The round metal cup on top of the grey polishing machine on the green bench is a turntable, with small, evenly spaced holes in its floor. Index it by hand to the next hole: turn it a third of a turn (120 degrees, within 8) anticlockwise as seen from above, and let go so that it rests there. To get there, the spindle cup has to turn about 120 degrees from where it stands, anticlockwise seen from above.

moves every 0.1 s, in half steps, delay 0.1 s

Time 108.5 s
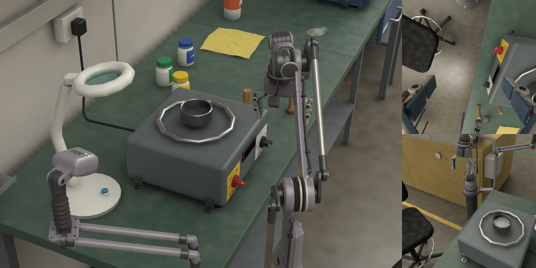C534 R556728610510599512406506532106

hold
R495500503501506502500
R485500510506514505500
R470502524511530512500
R454504535516546518500
R438504547519560526500
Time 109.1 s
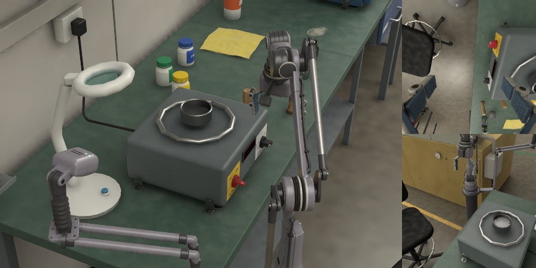C534 R550728615506598518415495552106

R428506554519572530460
R423506560517578534460
R419508563514582537460
R419508563509582540460
R419510563506580540465
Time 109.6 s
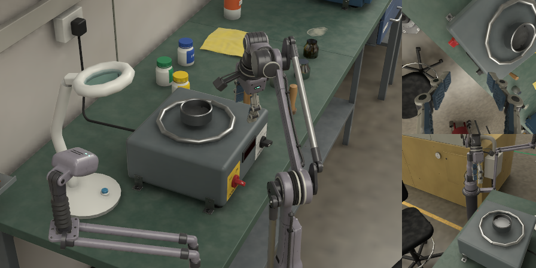C534 R529730631493594533475467591053

R421512564504580539500
R421512564499582540500
R422514563496580540500
R422518563495580538500
R427522560494578536500
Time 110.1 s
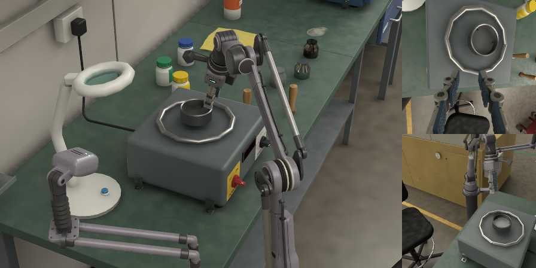C534 R508734649488591540554472580034

R431524559492574537500
R442526554492566533500
R454530545493556527500
R469528532494542519500
R484524519497528512500
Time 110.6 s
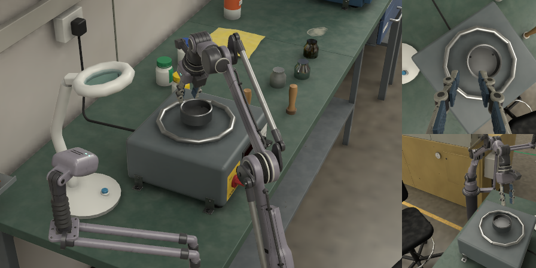C534 R494742662486590542592496538034

R494514509497516507500
hold
hold
hold
R500512507
R498528514
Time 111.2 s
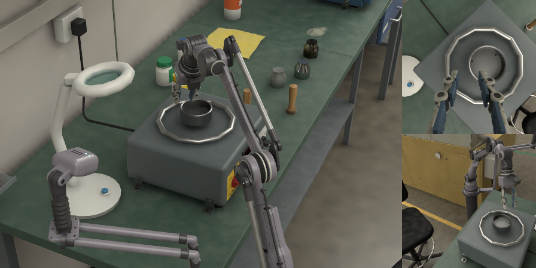C534 R493744663486590541595500532034

R495542521
R494548522
R494548522
R492542520500500500489
R494532516
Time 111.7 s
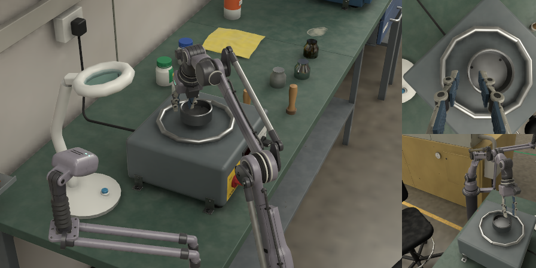C534 R492755668486590542595500532034

R497520510
R498510504
hold
R500500500
R502500499500500500477
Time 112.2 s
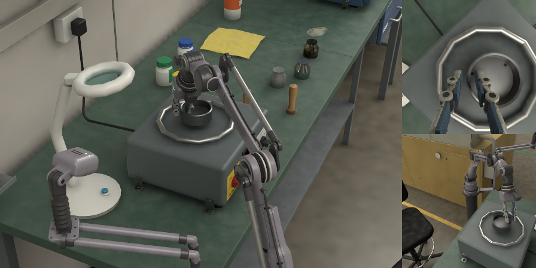C534 R491759670486590542595500532023

hold
hold
hold
hold
hold
R500498500502492499500
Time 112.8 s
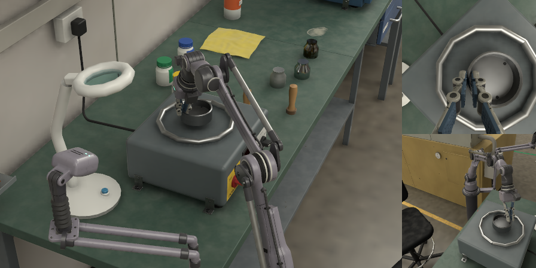C534 R491759670486590541595500531007

R500498497502484499500
R504498492502472499500
R507498490502462499500
R511498487502452499500
R512498486502446499500
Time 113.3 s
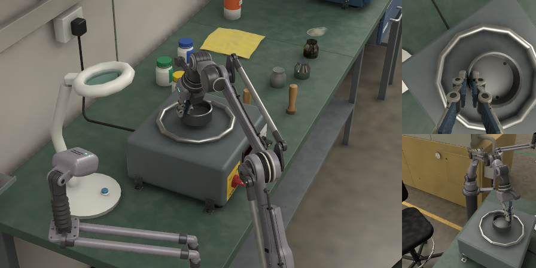C534 R492759668477590537585501552007

R516498488502442499500
R517498490503442500500
R519498492503442500500
R518498494504444499500
R518498497504452499500
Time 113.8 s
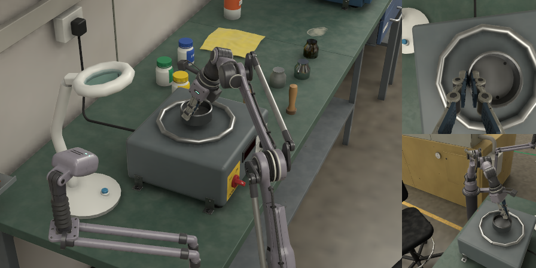C534 R497759664461590519547501588007

R514498500503460500500
R510498500503470500500
R507498503503482500500
R502498503503492500500
hold
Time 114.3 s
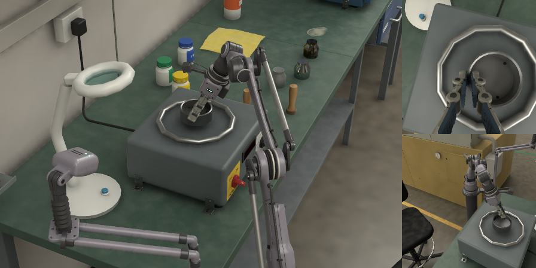C534 R500759664457590508520501598007

R500498503
hold
R500500500500500500500
hold
hold
hold
R500500500500500500524
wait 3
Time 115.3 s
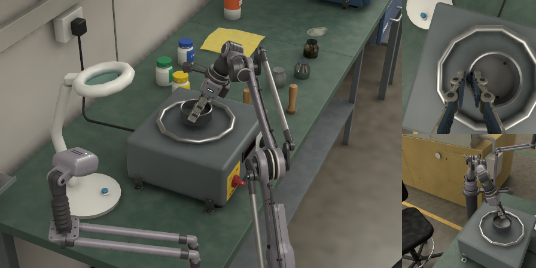C534 R500759664457590508520501598031

hold
R498500501503506500500
R494498502503516500500
R488498504502530499500
R482500506500544500500
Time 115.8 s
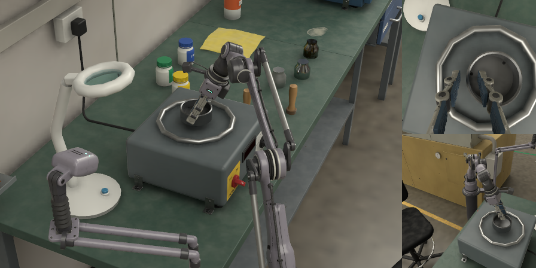C534 R499759664458590512528500596031

R479500508500556500500
R480500510500562500500
R479500512500564500500
R480500514500564500500
R483500514500560500500
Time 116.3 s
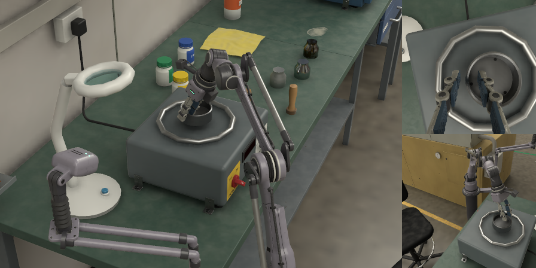C534 R494759667470590532573500568031

R486500515500554500500
R492500513500542500500
R496500508500526500469
R499500506500514500500
hold
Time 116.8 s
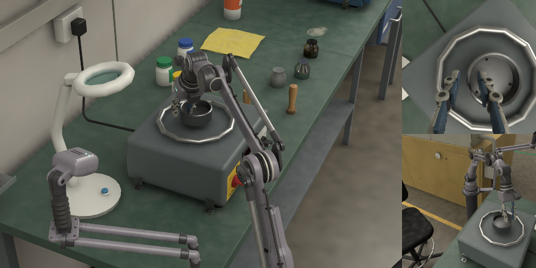C534 R491759670484590541593500536028

hold
hold
hold
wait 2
R500500500502492499500
R500500497502484499500
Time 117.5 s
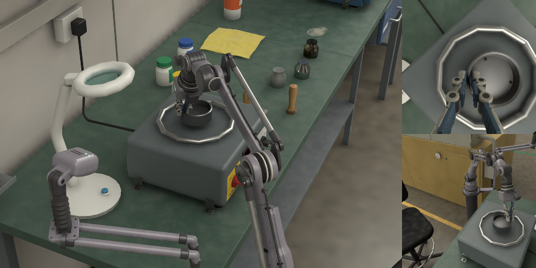C534 R491759670485590541594500534009

R504500495502474499500
R506500491502464499500
R509500489502456499500
R512500489502452499500
R515500490502448499500
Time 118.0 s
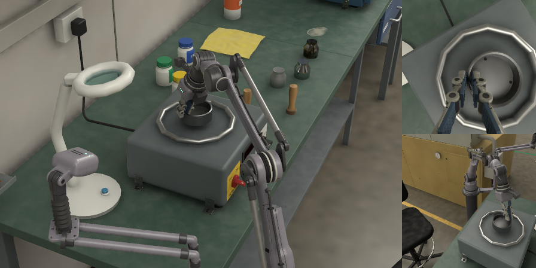C534 R493759667473590534580501560009

R516500491503448500500
R517500493503450500500
R515500494503452500500
R515500497503456500500
R513500498503462500500
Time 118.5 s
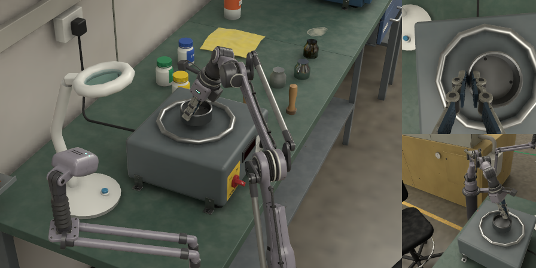C534 R497759664461590519545501589009

R510500500503474500500
R506500501503484500500
R502500503503490500500
R500500503503496500500
R500500503
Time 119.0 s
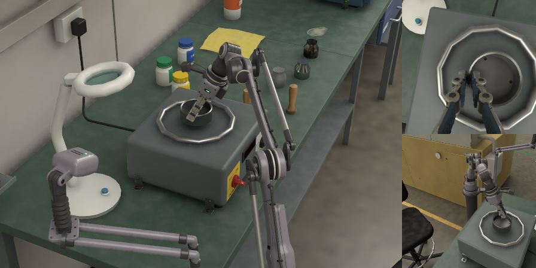C534 R499759664458590511528501596009

hold
R500500500500500500500
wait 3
R500500500500500500514
hold
hold
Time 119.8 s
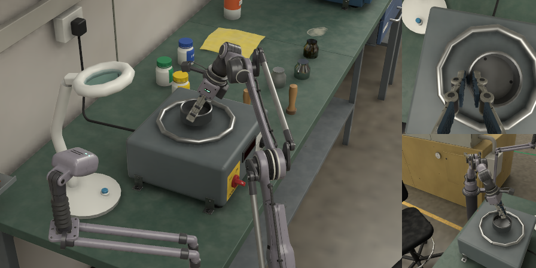C534 R499759664458590511529502596023

hold
R500500500500500500540
R504492499503500500540
R509480499503500500540
R517464493502500499540
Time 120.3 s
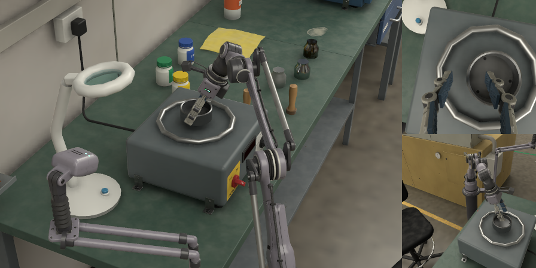C534 R500757664458590512529500596063

R524454485500500500540
R529448475500500500530
R528446470
R523456474
R518470480
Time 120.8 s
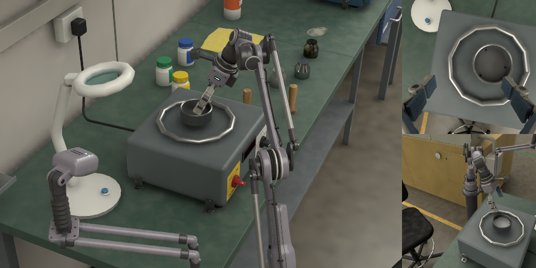C534 R507744657458590512529500596106

R511484487
hold
hold
hold
hold
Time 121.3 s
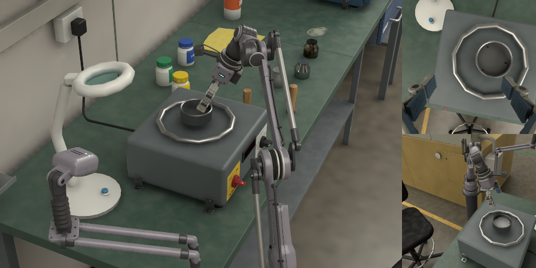C534 R508742656458590512529500596106

hold
hold
hold
hold
hold
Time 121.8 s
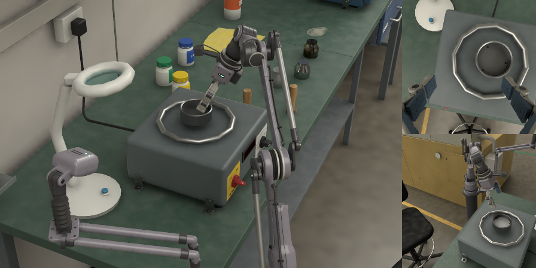C534 R508742656458590512529500596106

done
